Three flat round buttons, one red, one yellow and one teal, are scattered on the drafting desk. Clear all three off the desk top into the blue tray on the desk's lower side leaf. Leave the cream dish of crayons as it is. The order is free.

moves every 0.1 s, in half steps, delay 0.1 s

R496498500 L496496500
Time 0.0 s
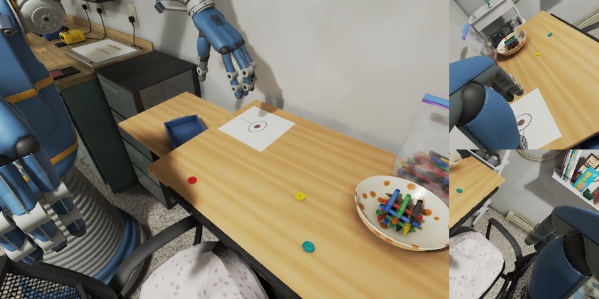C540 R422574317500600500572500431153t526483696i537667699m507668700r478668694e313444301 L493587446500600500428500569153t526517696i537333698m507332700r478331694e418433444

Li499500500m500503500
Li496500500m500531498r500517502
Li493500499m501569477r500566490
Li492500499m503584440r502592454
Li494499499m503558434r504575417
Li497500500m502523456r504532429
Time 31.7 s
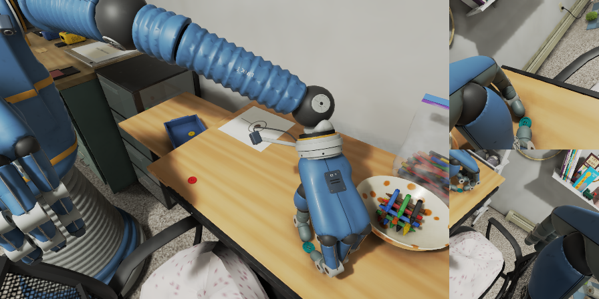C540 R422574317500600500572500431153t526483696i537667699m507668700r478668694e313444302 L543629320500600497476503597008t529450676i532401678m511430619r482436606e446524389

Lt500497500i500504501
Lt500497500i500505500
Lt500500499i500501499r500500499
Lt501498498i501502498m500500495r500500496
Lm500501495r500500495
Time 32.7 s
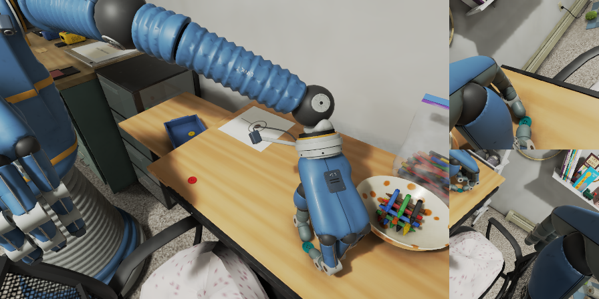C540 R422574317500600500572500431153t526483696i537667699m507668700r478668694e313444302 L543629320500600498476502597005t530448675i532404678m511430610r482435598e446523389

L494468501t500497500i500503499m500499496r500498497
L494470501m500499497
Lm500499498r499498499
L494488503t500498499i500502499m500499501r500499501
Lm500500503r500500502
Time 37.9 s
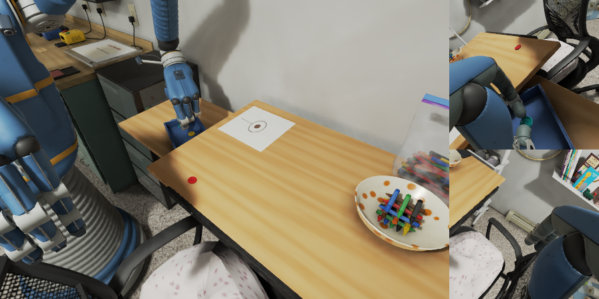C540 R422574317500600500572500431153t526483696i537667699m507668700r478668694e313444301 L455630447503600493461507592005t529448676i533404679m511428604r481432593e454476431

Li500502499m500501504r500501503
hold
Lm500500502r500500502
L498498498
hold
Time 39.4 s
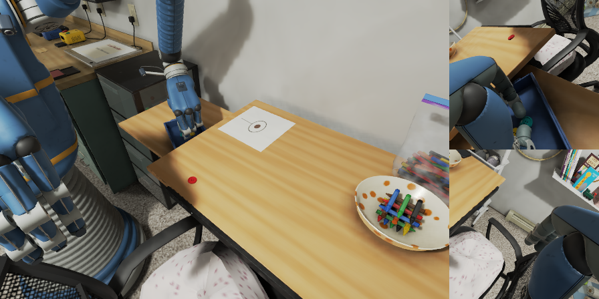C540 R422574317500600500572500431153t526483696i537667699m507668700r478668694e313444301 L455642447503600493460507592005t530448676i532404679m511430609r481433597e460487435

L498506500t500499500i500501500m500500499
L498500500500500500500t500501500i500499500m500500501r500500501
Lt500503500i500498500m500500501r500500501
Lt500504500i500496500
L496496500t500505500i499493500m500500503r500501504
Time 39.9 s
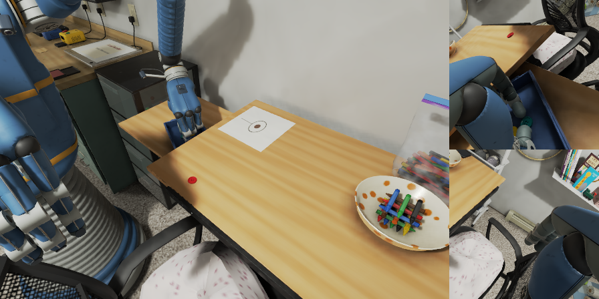C540 R422574317500600500572500431153t526483696i537667699m507668700r478668694e313444301 L455643447503600493460507591008t530451676i532402679m511430609r481433597e460488435

Lt500503500m500500507r500502507
Lm500500508r500501507
Lm500500506
Lr500500502
Lm500500502r500501502
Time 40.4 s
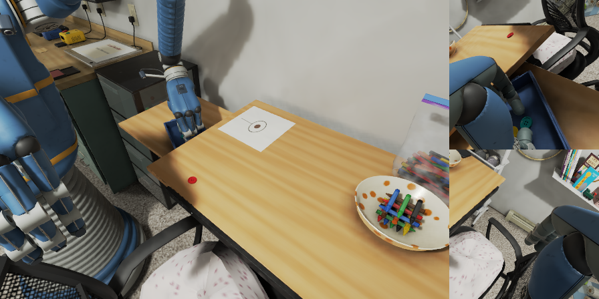C540 R422574317500600500572500431153t526483696i537667699m507668700r478668694e313444301 L455643447503600494460507591014t530454676i531396679m511430619r481436606e460488435

hold
Lr500500501
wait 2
L498486500
L498472500
L498454500
L498440500
L498424496
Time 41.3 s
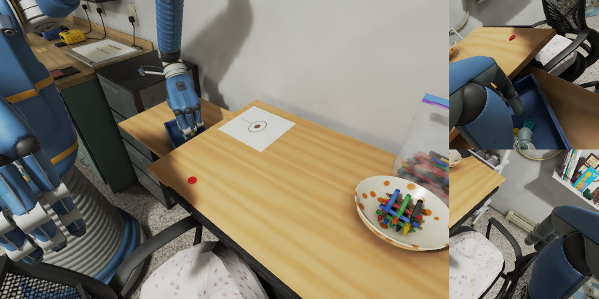C540 R422574317500600500572500431153t526483696i537667699m507668700r478668694e313444301 L455638447503600493460507591014t530454676i531396679m511430619r481435607e457482434

L499410492t500503500i500497499e452430458
L504400474
L510398451502500502500
L517412422
L522432400
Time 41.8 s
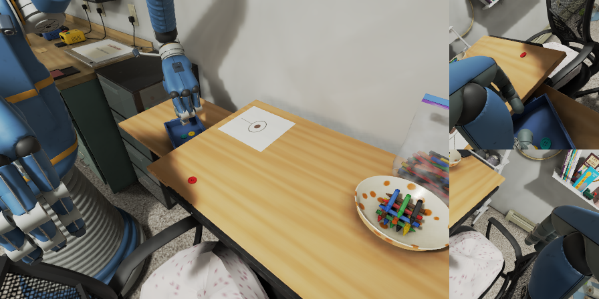C540 R422574317499600500572500431153t526483696i537667699m507668700r478668694e313445301 L457618441503600494460507591018t530456676i531393678m511430619r481435607e441462421

L526456385
L528474381502502500500
L530488379
L528496377e445504422
L528500375498500498500e450510430
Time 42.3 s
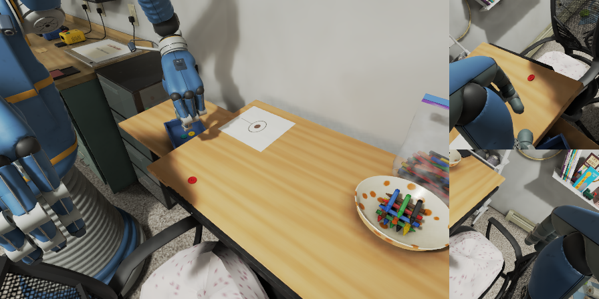C540 R422574317499600500572500431153t526483696i537667699m507668700r478668694e313445301 L463611415501600497460503592019t530456676i531393678m511430619r481435607e423456401

L528500375498500498500e454514436
L528502377e457516441
L526502381498500498500
L523508396
L519514412
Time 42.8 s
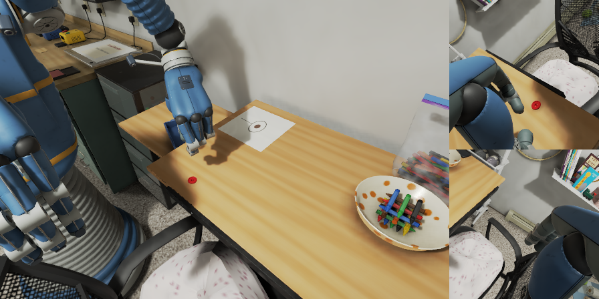C540 R422574316500600500572500431153t526483696i537667699m507668700r478668694e313444302 L470612388500600498460502592019t530456676i531393678m511430619r481435607e412458388

L513520439498500496500
L507522459
L502514480
hold
hold
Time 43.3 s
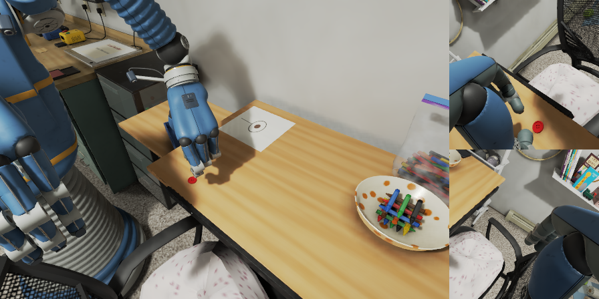C540 R422574317500600500572500431153t526483696i537667699m507668700r478668694e313444302 L473616376500600498460502592019t530456676i531393678m511430619r481435607e411462384

hold
hold
L496510496
L495522492
L493536489
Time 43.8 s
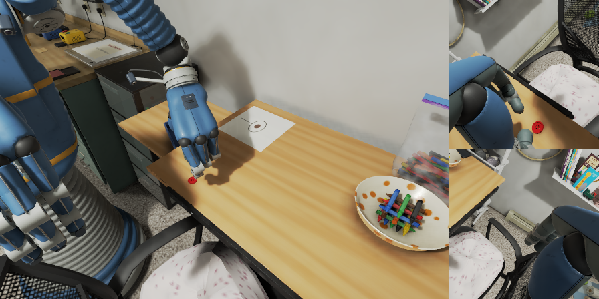C540 R422574317500600500572500431153t526483696i537667699m507668700r478668694e313444302 L473617376501600497460503592019t530456676i531393678m511430619r481435607e412462383

L493540491
L493538493e518542480
L496530496
L496522498
L496518500
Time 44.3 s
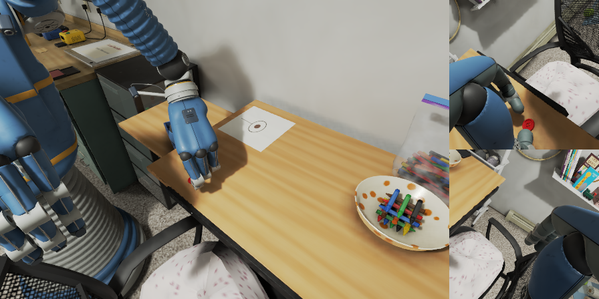C540 R422574317500600500572500431153t526483696i537667699m507668700r478668694e313444302 L472626374501600497460503592019t530456676i531393678m511430619r481435607e415470380

L496514500
L498508500
L498504500
Lt500494500i500503501
Lt500493500i500504501
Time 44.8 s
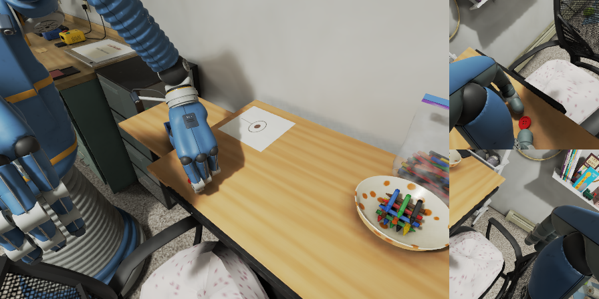C540 R422574317500600500572500431153t526483696i537667699m507668700r478668694e313444302 L472629374501600497460503592019t530457676i531394678m511430619r481435607e417472379

hold
Lt500498500i500504500
Li501504500
Li501504501
Lt499499501i500504501
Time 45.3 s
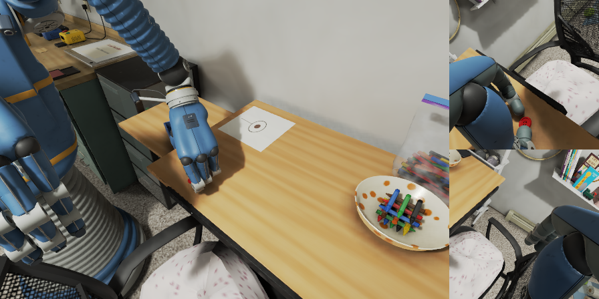C540 R422574317500600500572500431153t526483696i537667699m507668700r478668694e313444302 L473629373501600497460504592009t530450675i532399678m511430619r481435607e417472380

Lt500498501i500504501
Lt500497500i500504500
Lt500496500i500504501
Lt500501500i500499501
Lt500499499i500501499m500500499r500500498
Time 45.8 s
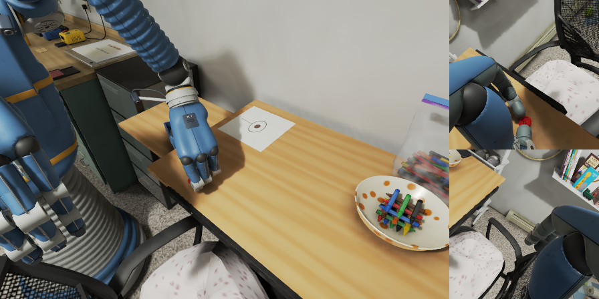C540 R422574317500600500572500431153t526483696i537667699m507668700r478668694e314444302 L472629374501600497460504592005t530448676i532403678m511430619r481435607e417472380

Lt500498499i500502499m500501495r500500495
L496496502
L496488502i500503500m500500495r500500495
L496480502t500497499m500500495r500500495
L496474500m500500495r500499495
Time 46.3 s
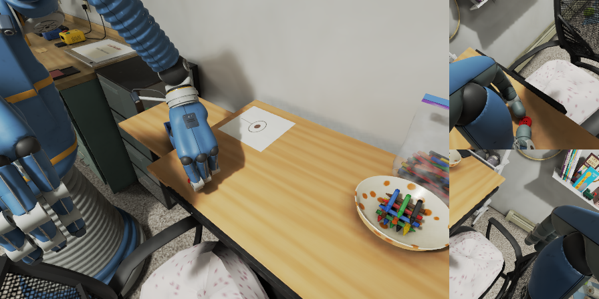C540 R422574317500600500572500431153t526483696i537667699m507668700r478668694e313444302 L472629374501600497460503592005t530448676i532404678m511431614r481435601e416472380

L496472500i500503499m500500495r500499496
L496474500m500500495r500499496
L498482500t500498500i500502500m500499497r500498498
L498488500i500502499m500499501r500499501
hold
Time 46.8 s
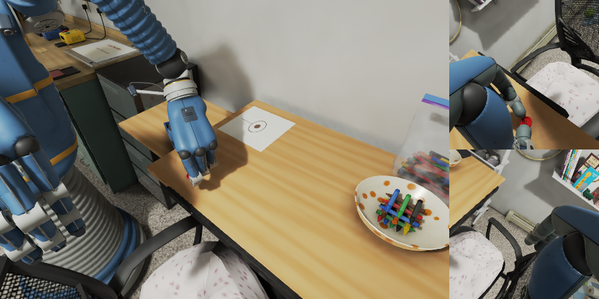C540 R422574317500600500572500431153t526483696i537667699m507668700r478668694e313444302 L472624374502600497460503592005t529448676i532404679m511430606r481434594e414468381

Lm500500503r500501502
hold
L496494500
L495482506
L491466517
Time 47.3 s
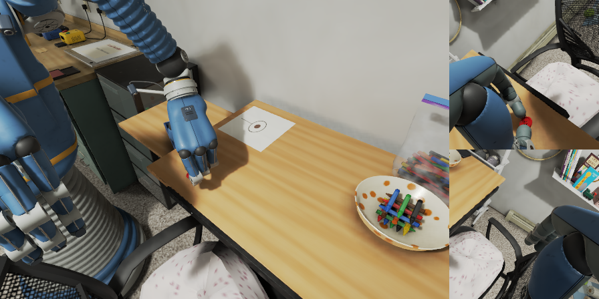C540 R422574317500600500572500431153t526483696i537667699m507668700r478668694e313444302 L472623374501600497460503592005t529448676i532404678m511430609r481434597e414467381

L485452537e493472517
L477448560498500500500e498468526
L469454585e511470535
L463464606e528474546
L460478618t501498499e542484551
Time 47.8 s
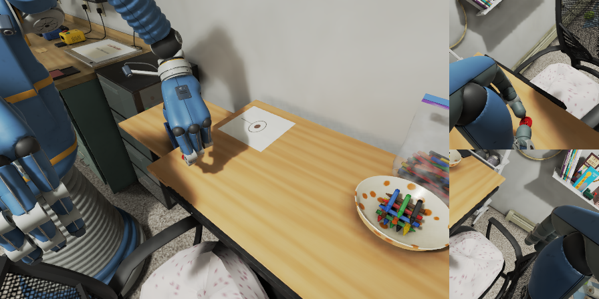C540 R422574317500600500572500431153t526483696i537667699m507668700r478668694e313444301 L468613386503600496460505592005t529448676i532404678m511430609r481434597e412460386

L458488622498500502500t501497499i501503499m500500499e555494556
L456498624m500500498r500499499
L455502626t501496499i501504499m500499497r500499498
L456510624m500499497r500499497
L456520622
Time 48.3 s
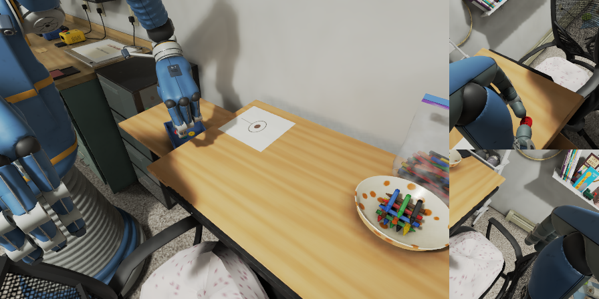C540 R422574317500600500572500431153t526483696i537667699m507668700r478668694e313444301 L458612417503600494460507591005t530448676i533404679m511429606r481433595e427457404

L460536616502500502500m500500498r500499498
L461552608500500502500
L469564587e591580560
L477568564
L485560539
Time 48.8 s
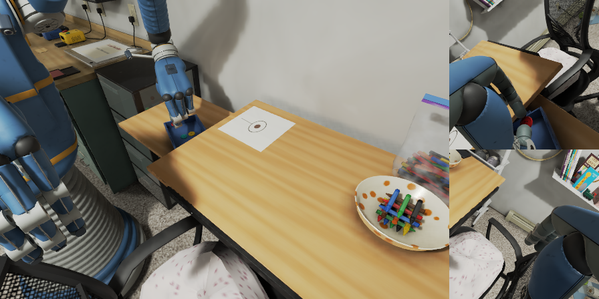C540 R422574317500600500572500431153t526483696i537667699m507668700r478668694e313444301 L451622438503600492460508591005t530448676i533404679m511429604r481432593e445467419

L488546521
L493524511502500500500
hold
hold
Lt500497499i500503499m500500501r500501501
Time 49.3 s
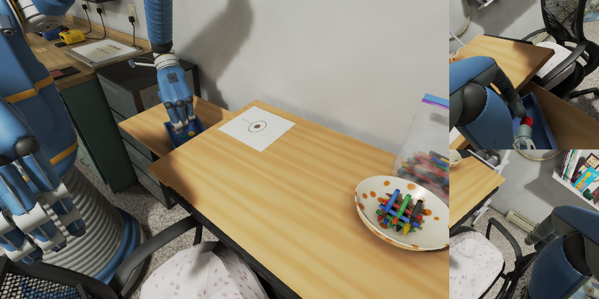C540 R422574317500600500572500431153t526483696i537667699m507668700r478668694e313444301 L450630442503600493460508591005t530448676i533404679m511429604r481432593e453478425

Lt500498499i500502499m500500503r500501502
L498500500m500501504r500501503
L498512498r500501503
L496526498m500500502
L496540500
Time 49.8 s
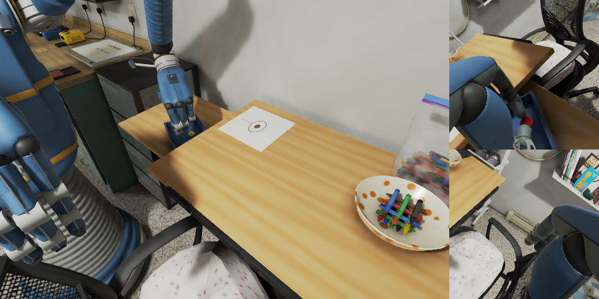C540 R422574317500600500572500431153t526483696i537667699m507668700r478668694e313444301 L450633442502600494460507592005t530448676i532404679m511430608r481434596e454480425

L498546500
L498542500
L498532500t500497499
L496520500i500504498
L496514500i500503499m500500499
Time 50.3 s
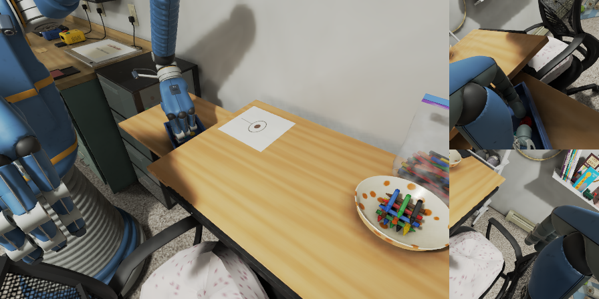C540 R422574317500600500572500431153t526483696i537667699m507668700r478668694e313444301 L450642442502600493460507592005t530448676i532404679m511429609r481434597e458488427

Lt500499500i500501500m500500499
Lt500501500i500499500m500500501
Lt500503500i500498500m500500501
Lt500504500i500496500
Lt500505500i499493500m500500503r500501504
